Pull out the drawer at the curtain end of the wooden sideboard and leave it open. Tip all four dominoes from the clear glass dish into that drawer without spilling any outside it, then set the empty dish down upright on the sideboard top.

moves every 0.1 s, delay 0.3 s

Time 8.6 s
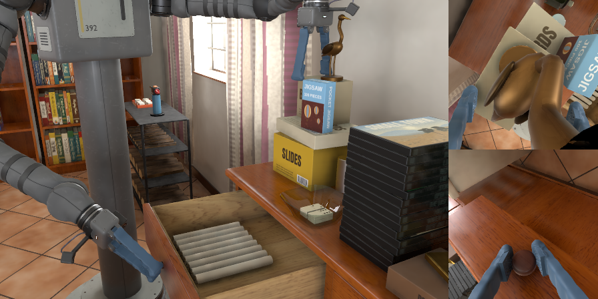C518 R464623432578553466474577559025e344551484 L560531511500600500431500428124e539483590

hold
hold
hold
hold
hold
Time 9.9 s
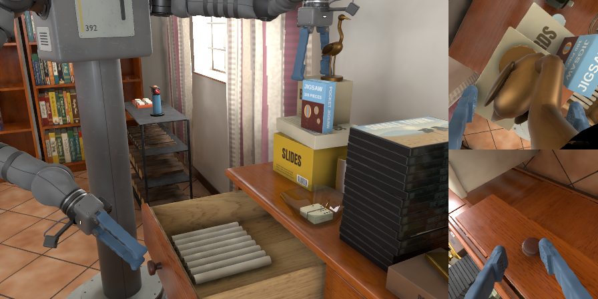C518 R453610435577554465470578554046e329546485 L560531511500600500431500428124e539483590

R525445501487487509500e512473465
R541454501486487510500e531484467
R553465501486487510500
R560474502486487510500
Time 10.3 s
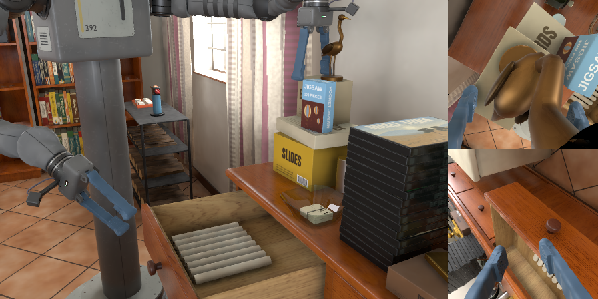C518 R453589436576556468455582536046e323535474 L560531511500600500431500428124e539483590

R563480502486487509500
R564484503487487509500
R565487503487487509500
R565489503486488510500
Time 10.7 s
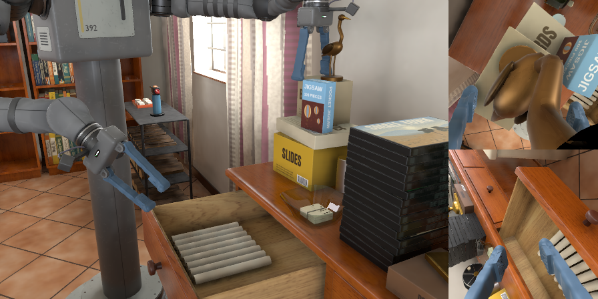C518 R473578436574560469441580514046e342533465 L560531511500600500431500428124e539483590

R565492503486488510500
R565494503486488509500
R565498503486488509500
R565502503486488509500
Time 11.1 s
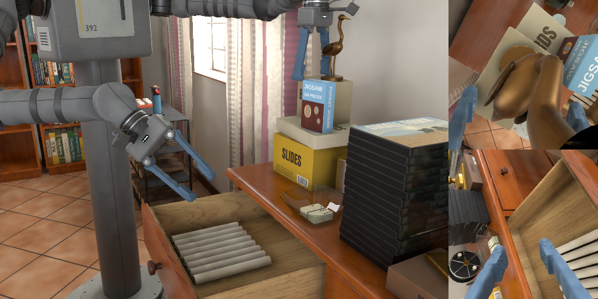C518 R499574437571564470431571488046e366531461 L560531511500600500431500428124e539483590

R559505504487489509500
R548507504490491507500
R531507503493494504500
R515505501497497502500
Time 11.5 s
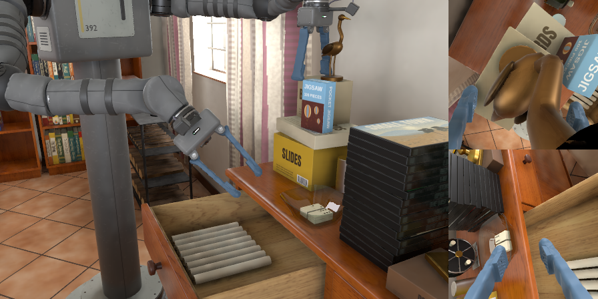C518 R519575438568567470427561468046e392524463 L560531511500600500431500428124e539483590

hold
hold
hold
hold
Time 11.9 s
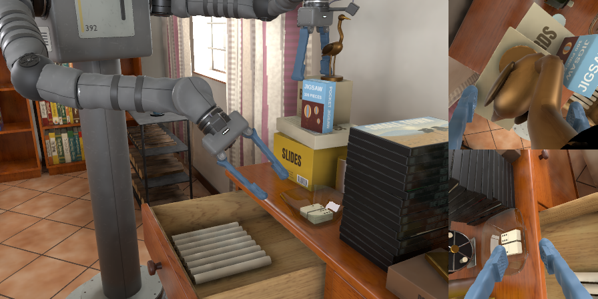C518 R527576439567568470426555461046e401522467 L560531511500600500431500428124e539483590

R500500500
R505505498500500500482
R513513495500501500500
R521521491
R526526489500502500500
R525525488
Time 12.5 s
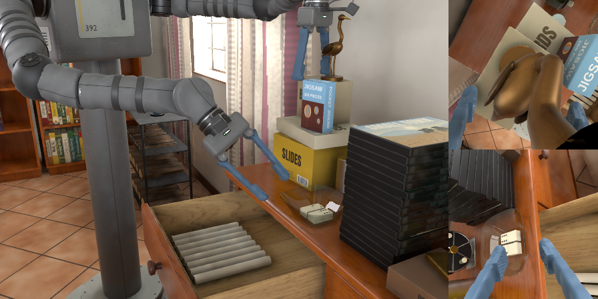C518 R529578438567568470426555461046e403522468 L560531511500600500431500428124e539483590

R522521491
R514514493
R507507496
hold
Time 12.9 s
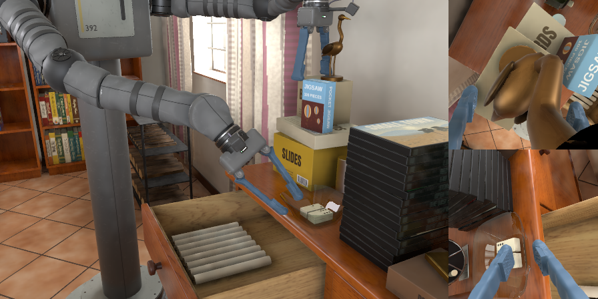C518 R539588434567568469426556463028e418519478 L560531511500600500431500428124e539483590

R501500499
hold
hold
hold
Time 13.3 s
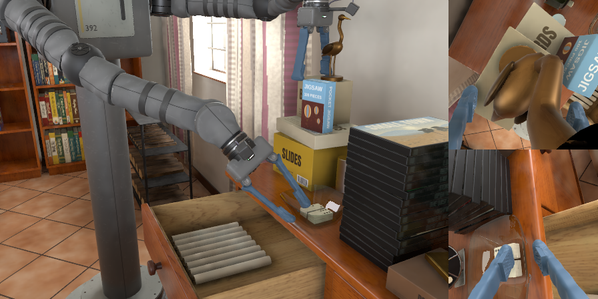C518 R540589433566568469426555463028e422517482 L560531511500600500431500428124e539483590

R500500500500500500472
hold
hold
hold
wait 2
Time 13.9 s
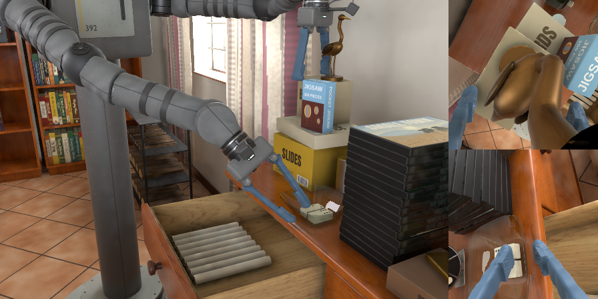C518 R540589433566568469426555463012e423517482 L560531511500600500431500428124e539483590

R500497500500499497500
R499492500500497493500
R495487499501495490500
R488480497501493487500
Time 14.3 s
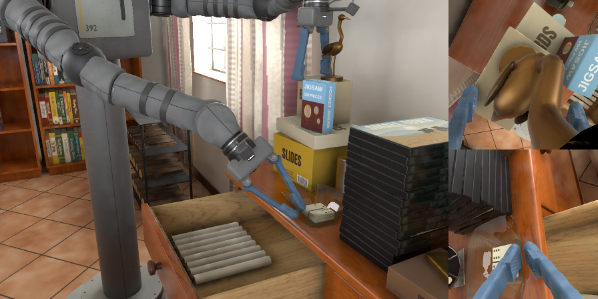C518 R540588434568567469427556462004e422518482 L560531511500600500431500428124e539483590

R476481496502493488500
R461485494
R451491494
R447496495
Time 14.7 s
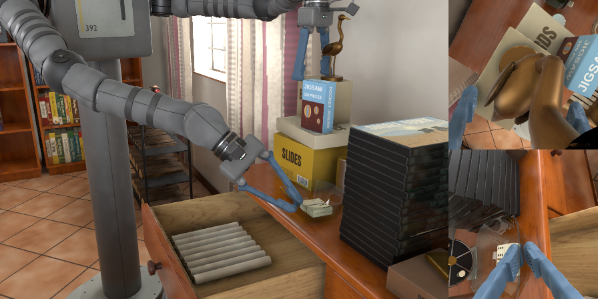C518 R534583432578558474437566458004e409522472 L560531511500600500431500428124e539483590

R446500496
R445502497
R445502497e442510491
R445503498e443507493
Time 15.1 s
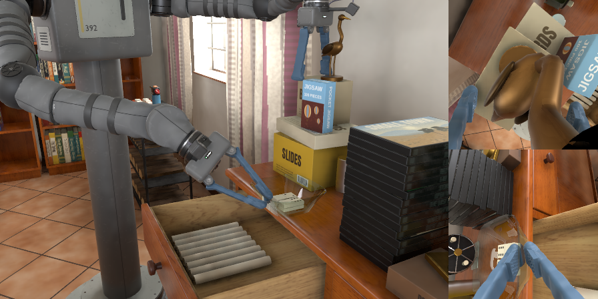C518 R518581431579557475439566457004e387527463 L560531511500600500431500428124e539483590

R450503499
R458502499
R471501499
R485500500
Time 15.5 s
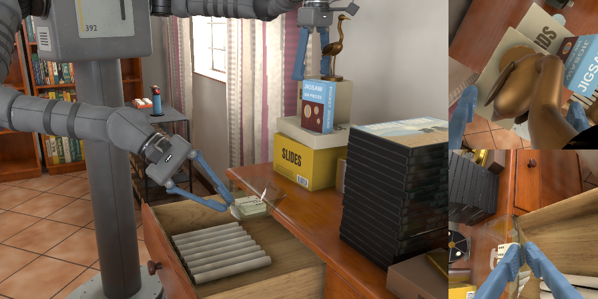C518 R499583430579557475439567457004e367530460 L560531511500600500431500428124e539483590

hold
hold
hold
R500499498498497503500
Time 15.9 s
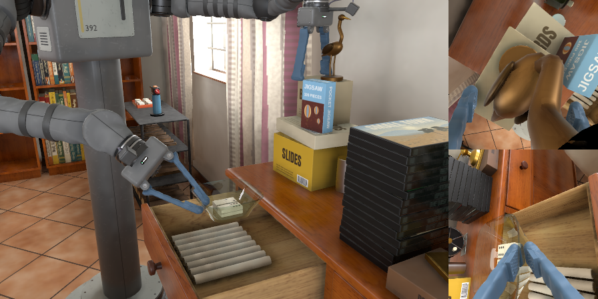C518 R492583430579557476439567457004e359529460 L560531511500600500431500428124e539483590

R501499497496495506500
R504499494494492510500
R505502493492490513500
R507504491491488515500
R508506489490488515500
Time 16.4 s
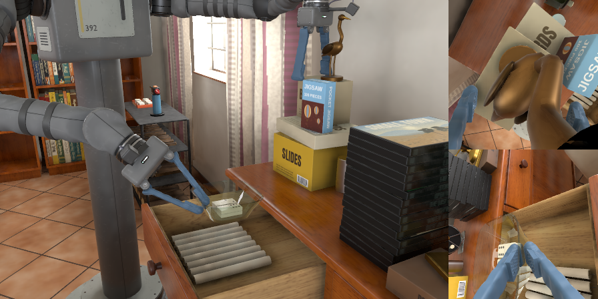C518 R492583429576561477437560451004e362525457 L560531511500600500431500428124e539483590

R509507488490488515500
R510508487489489514500
R511509487488489514500
R511510487487490514500
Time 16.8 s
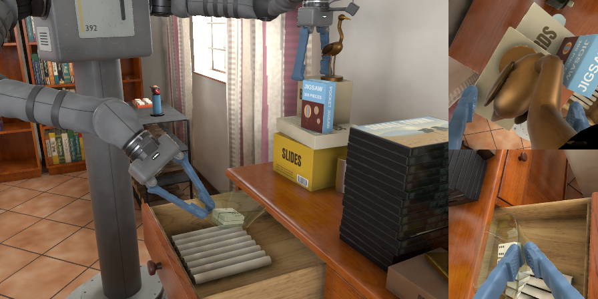C518 R494585426568571480436544437004e372516453 L560531511500600500431500428124e539483590

R512510487487490514500
R512510488487490513500
R512510488486489512500
R512510489485489512500
